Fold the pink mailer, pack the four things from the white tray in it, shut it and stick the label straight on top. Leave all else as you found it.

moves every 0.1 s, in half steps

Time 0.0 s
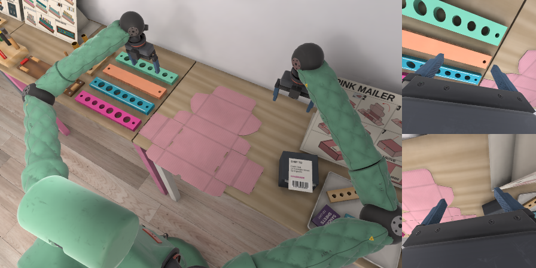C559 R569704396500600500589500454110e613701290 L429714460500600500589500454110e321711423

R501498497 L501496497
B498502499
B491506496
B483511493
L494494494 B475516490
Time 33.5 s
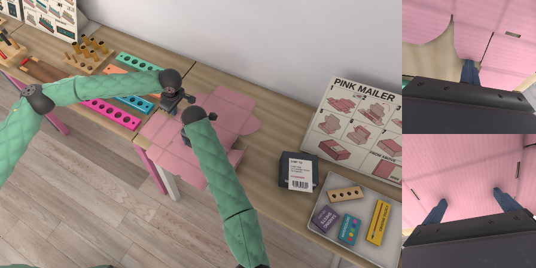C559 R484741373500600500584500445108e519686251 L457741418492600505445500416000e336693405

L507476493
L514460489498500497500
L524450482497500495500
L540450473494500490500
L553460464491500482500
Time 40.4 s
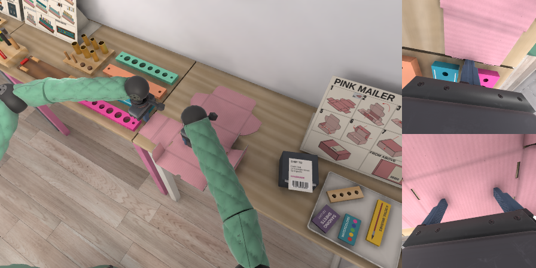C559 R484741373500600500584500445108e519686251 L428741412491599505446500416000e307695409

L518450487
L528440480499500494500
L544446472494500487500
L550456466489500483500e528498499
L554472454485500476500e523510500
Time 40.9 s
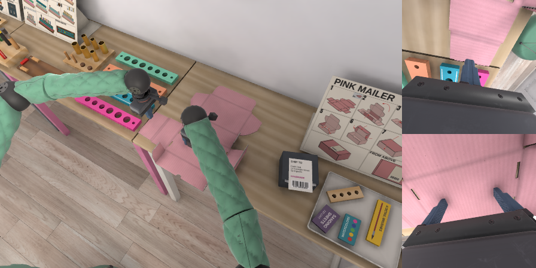C559 R484741373501600500584500445108e519686251 L436728406499600501446500416000e312691409

L551494449483500473500e514530500
L528522469488500481500e498538501
L499542494497500495500
L482554509507500512500
L482556509514500522500
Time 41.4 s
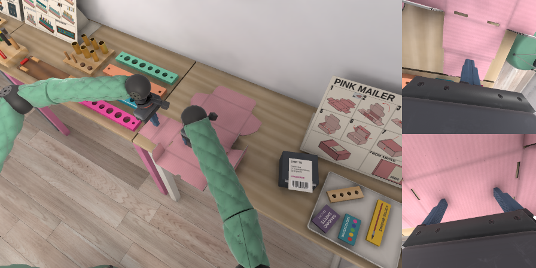C559 R484741373501600500584500445108e519686251 L441735400507600495446500416000e312697409

L496536500511500517500
L508510495504500507500
L512490493
L507480493
L506470494
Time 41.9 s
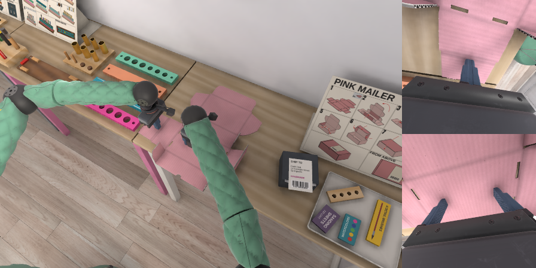C559 R484741373501600500584500445108e519686251 L442738400500600500446500416000e317696409

L509466492
L519458486e531482497
L531454481e537476495
L541456475
L546466469
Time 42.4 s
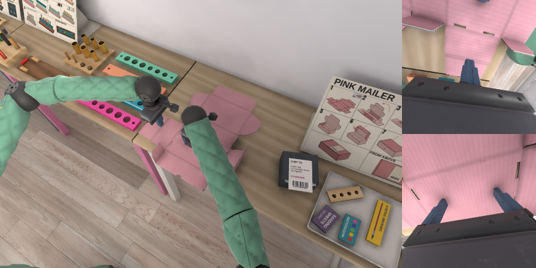C559 R484741373501600500584500445108e519686251 L448728396500600500446500416000e324690408

L551476465
L544478472
L502452499
L452420525e464468503
L430412527e447466505
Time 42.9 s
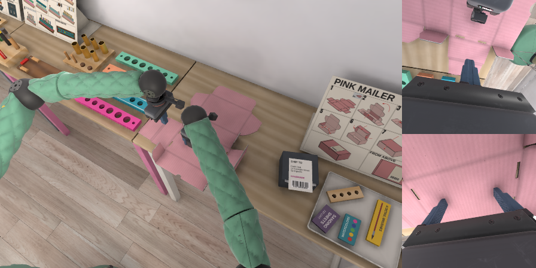C559 R484741373500600500584500445108e519685251 L451716394500600500446500416000e328685407

L433430506498500497500e447482505
L456470452496500493500e463504505
L474500398495500492500e479518504
L481520372495500492500e492522503
L484522373494500490500e492520503
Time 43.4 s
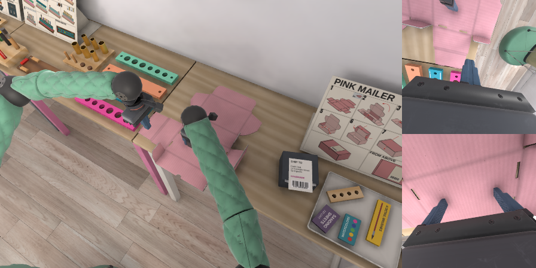C559 R484741373501600500584500445108e519686251 L439709378506600497446501416000e317684408

L486530388492500491500
L491540411493500493500
L500556448
L507570477
L509578492
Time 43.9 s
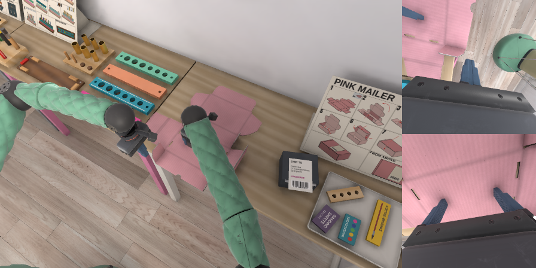C559 R484741373501600500584500445108e519686251 L437723359511599493446501416000e317691409

L511570498
L511546507
L512518516e507512500
L510494515e504496500
L510484515
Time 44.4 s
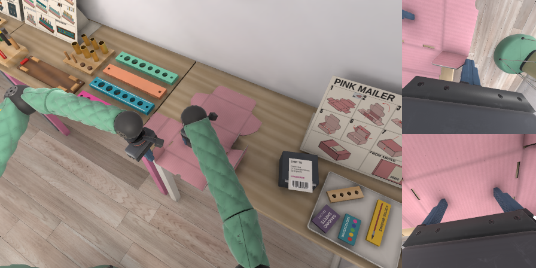C559 R484741373501600500584500445108e519686251 L440732361511599492446500416000e318696409

L515474524
L522466531
L532468539
L539474544
L541486550
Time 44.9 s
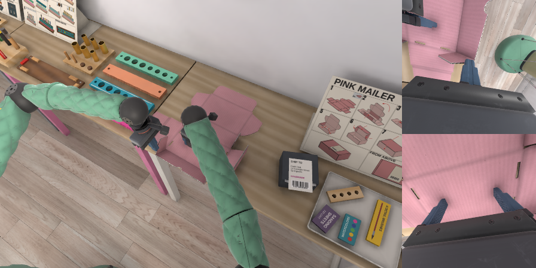C559 R485741373501600501584500445108e519686251 L446724368511599492446499416000e322692408

L539500551
L534510547e524506497
L527518540e520506497
L518518524
L508510514500500500540
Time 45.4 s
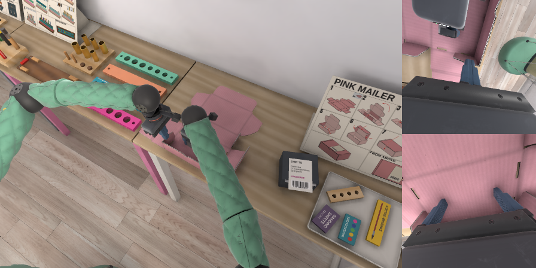C559 R485741373501600500584500445108e519686251 L454724379511599493446500416000e327692407

L512482523500500500540
L523458544500500500540
L538468573500502500540
L549496597502502499540e547498492
L553512604502502499540e557502490
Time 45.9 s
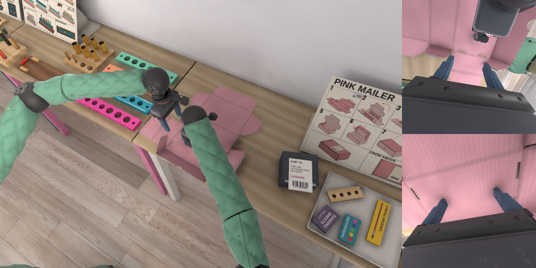C559 R485741373501600500584500445108e519686251 L463720395511599492445499416078e333690406

L550512591502500499530e561504488
L532508555
L510502520
hold
hold
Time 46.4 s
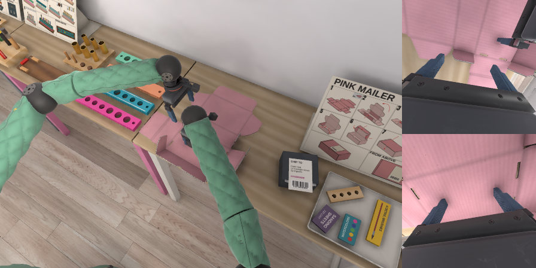C559 R485741373501600500584500445108e519685251 L470722408511599492445500416108e340690404

hold
hold
L501498497
L502498496
hold
hold
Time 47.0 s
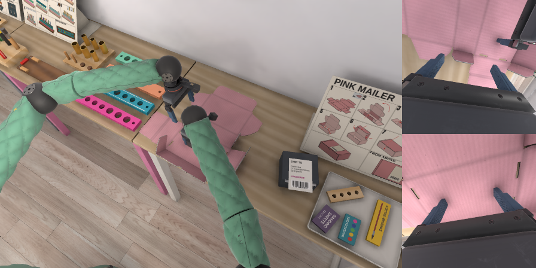C559 R485741373501600500584500445108e519685251 L470722407512599493445500416108e340690404

hold
L497458499500500500460
L493422500501500502460
L468426501502500503460
L437460504503500505460e462480507
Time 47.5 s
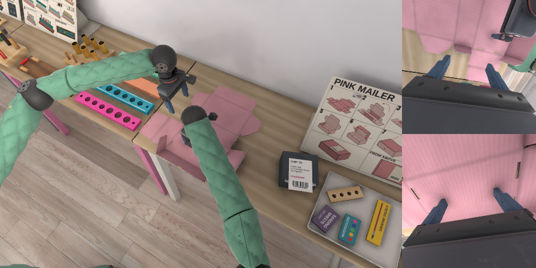C559 R485741373501600500584500445108e519685251 L466710408510599494445500416072e339685404

L413486512503500505460
L400494513504500507460
L399502512503500508460
L399502509504500510462e423504508
L399504509504500510500e423502506
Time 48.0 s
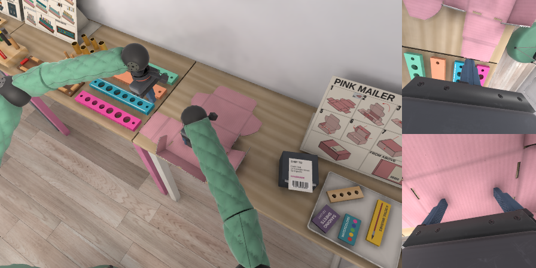C559 R485741373501600500584500445108e519686251 L439709412504600498445500416000e317684408

L407506509504500507500
L426526506504500507500
L450548503
L478576499
L496590498499500503500e497538502
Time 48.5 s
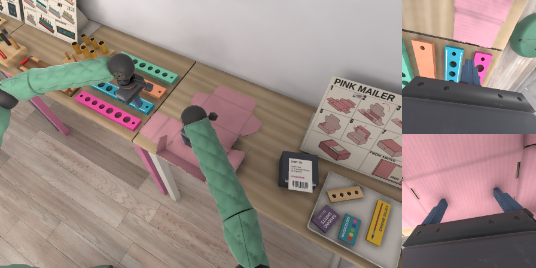C559 R485741373501600500584500445108e519686251 L425722414500600500445500416000e301689409

L504600495
L506592494501500502500
L507568493505500508500
L510540494508500514500
L514516492506500510500
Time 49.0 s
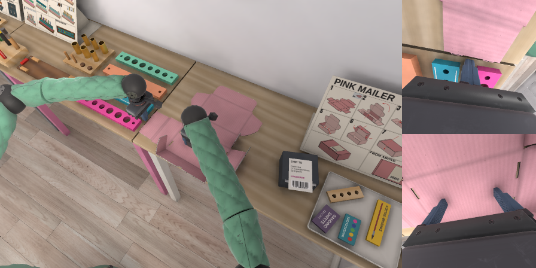C559 R485741373501600500584500445108e519686251 L427741413493600504445500416000e304696409

L509504492
L511500491
L512500490500500500500
hold
hold
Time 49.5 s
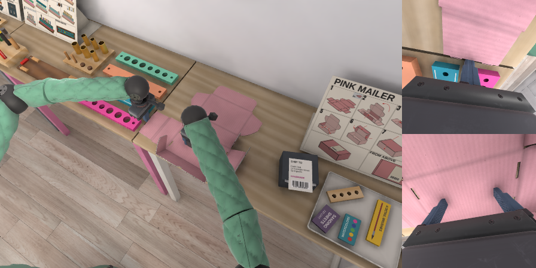C559 R485741373501600500584500445108e519686251 L428741412492600505446500416000e307696409

hold
L506496494
L506488494
L507474493
L516452488e516480499
L526442481499500494500
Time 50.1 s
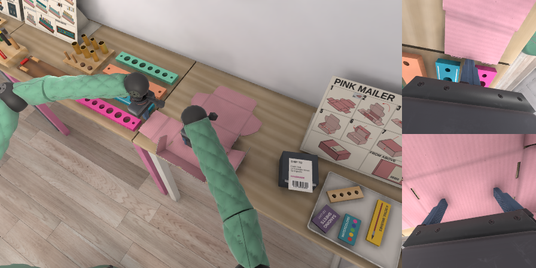C559 R485741373501600500584500445108e519686251 L430735411492600505445500416000e308693409

L543444471494500487500
L550452466489500483500
L553472457485500476500
L552494451483500473500
L526522470488500481500
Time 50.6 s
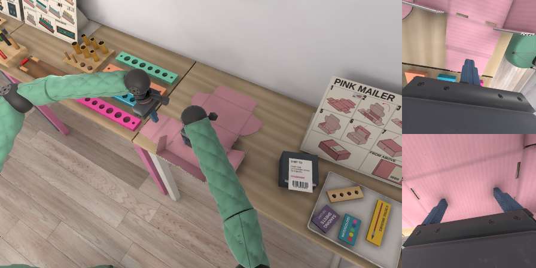C559 R485741373501600500584500445108e519686251 L442728400510599493445500416000e313694409

L500540493497500495500e494524501
L484556508507500512500
L482554509514500522500
L495536503512500519500
L508508495
